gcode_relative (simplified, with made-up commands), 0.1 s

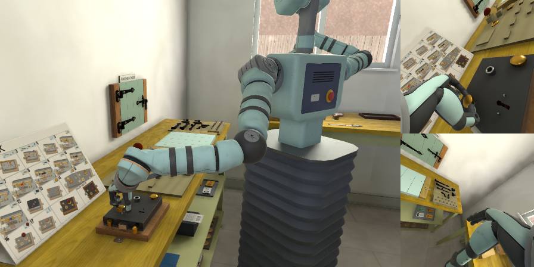R 365 -424 416, 0 0 -100, 100 0 0, 81, tips 13 -10 103, 18 89 104, 3 90 105. L 69 697 47, 3 -2 -100, -97 -26 -2, 10, tips 15 -23 91, 15 -53 92, 5 -38 52. Base. Camera -632 953 478, 77 -59 -27, -60 -80 2

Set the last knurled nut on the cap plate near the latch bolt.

T2 G91 G1 X0.6 Y0.1 Z-2.7 A0.3 B0.0 C0.1 S0.0
